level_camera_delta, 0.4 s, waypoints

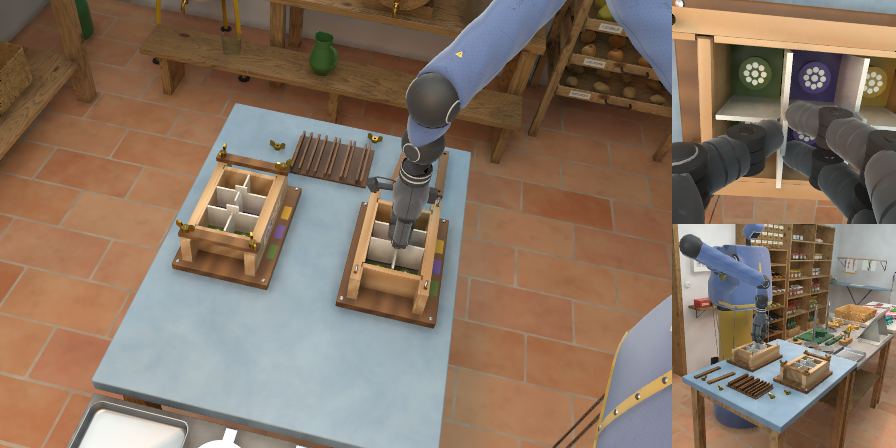R 221 1001 854, 1 100 2, 19 -2 98, 0, tips 0 -11 177, 15 10 178, -15 10 178. Base. Camera 1108, 7 75 66, 100 -9 0

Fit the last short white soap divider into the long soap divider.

R501509500t500515493i500489495m500487494
